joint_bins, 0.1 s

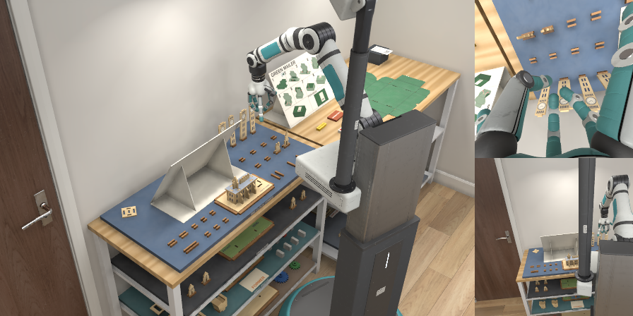R joints -5 39 87 -7 55 -31, 660 25 237, -1 -10 -100, 78 63 -7, 20, tips 0 -18 146, 112 -37 129, 10 15 147, -11 15 147, -113 -36 129. Torso joints 794. Base. Camera -1073 1237 1461, 69 -43 -58, -54 -84 -1

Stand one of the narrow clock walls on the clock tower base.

130 141 107 126 136 139 32 128 128 128 128 128 128 128 128 128 128 128 128 128 128 128 128 128 128 128
